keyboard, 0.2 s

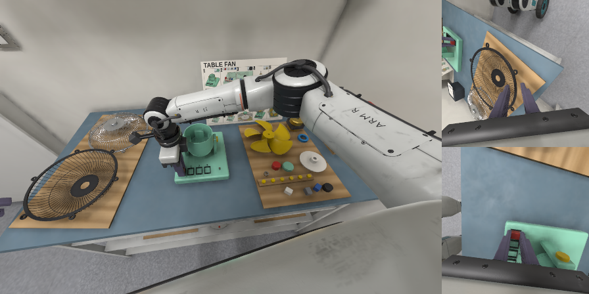R -147 478 291, 0 100 0, -10 0 99, 23. L -629 432 139, 38 84 39, -59 54 -59, 29. Base. Head -15 50. Camera 531, 0 76 65, 100 0 0

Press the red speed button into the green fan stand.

R> f11 x12
